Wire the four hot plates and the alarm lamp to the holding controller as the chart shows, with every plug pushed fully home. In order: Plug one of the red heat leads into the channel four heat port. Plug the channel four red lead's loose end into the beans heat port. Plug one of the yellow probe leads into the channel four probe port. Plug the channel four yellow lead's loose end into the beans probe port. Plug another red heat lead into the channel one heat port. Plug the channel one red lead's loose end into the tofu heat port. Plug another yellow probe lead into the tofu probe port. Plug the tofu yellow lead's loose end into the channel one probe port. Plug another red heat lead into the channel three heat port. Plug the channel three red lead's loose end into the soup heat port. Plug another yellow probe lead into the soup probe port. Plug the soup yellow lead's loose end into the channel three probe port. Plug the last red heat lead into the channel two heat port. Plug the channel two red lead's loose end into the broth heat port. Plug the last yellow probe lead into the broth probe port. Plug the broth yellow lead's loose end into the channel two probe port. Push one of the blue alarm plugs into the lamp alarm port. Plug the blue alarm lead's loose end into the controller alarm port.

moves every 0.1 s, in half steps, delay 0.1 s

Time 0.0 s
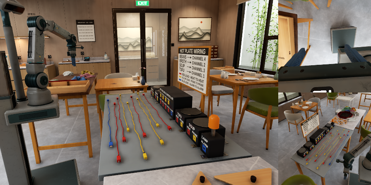C513 R353529654500600501542501409110e329450571

hold
B500500497
B501500490
B501500479
R503500499 B502500468
B502500458
B503500449
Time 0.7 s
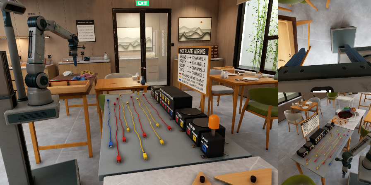C513 R359529652500600501537501407110e331450570

B503500440
R501500498 B504500433
B504500427
B505500422
R501500498 B505500417
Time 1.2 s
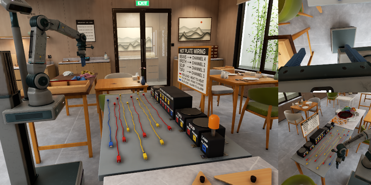C513 R382529640500600501517501401110e337450566

B505500414
B505500413
B505500413
B505500415
B505500417
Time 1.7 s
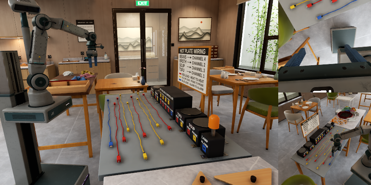C513 R411529612500600501484501401110e345450555

B504500421
B504500427
B504500434
B504500442
B503500449
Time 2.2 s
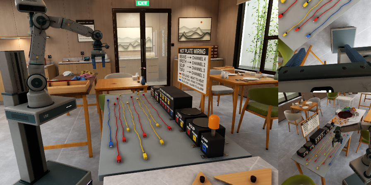C513 R427529584501600501459501409110e348450547

R499498502 B502500459
B502500469
B501500481
B501500491
R499500502 B507500498
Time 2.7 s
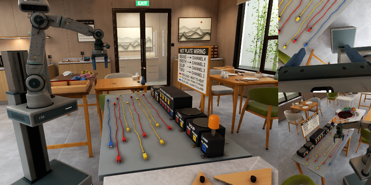C513 R431529571501600501449501414110e349450544

B519500501
R503502499 B535500501
B549500500
B557500499
B560500499
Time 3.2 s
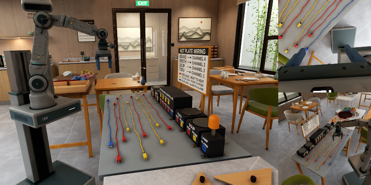C513 R444529563501600500449501414110e365450534

B557500499
B549500500
B537500500
B521500500
B508500503
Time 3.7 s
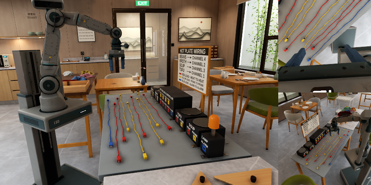C513 R465529551500600501449501414110e382450524

B504500513
B507500529
B513500544
R502500501 B517501556
R499500502 B521501566
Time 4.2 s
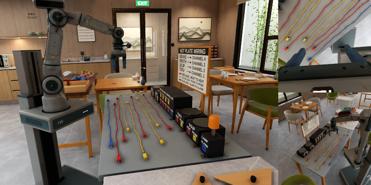C513 R467529558501600501456501410110e388450524

B524501573
R499500502 B525501577
B526502580
B525502580
B524502576
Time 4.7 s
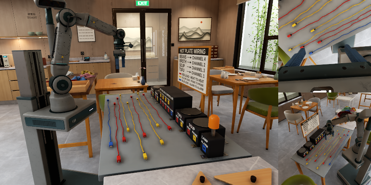C513 R465529582500600501481501402110e399450528

B522501567
B520501559
B516501548
R501500498 B511500536
B506500521
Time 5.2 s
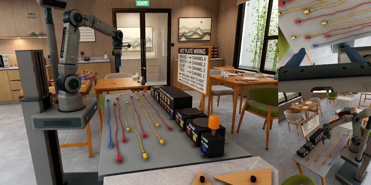C513 R459529601500600501503501400110e405450533

R501500498
R502500497
R501500498
hold
hold
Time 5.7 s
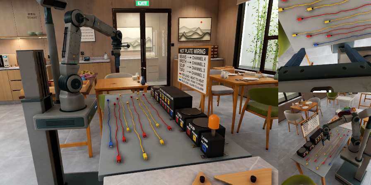C513 R458529602500600501505501400110e406450534

R511502479
R527504455500500500493
R544508428
R555514412500500500490
R559520402
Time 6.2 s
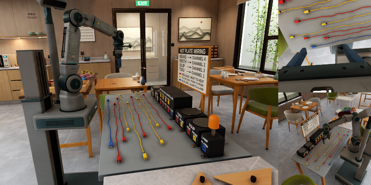C513 R465530592500600501505501400093e405449530

R561526399501502498487
R561530402499514494500
R563532403499526490486
R563534403499534487500
R563536403498536484486
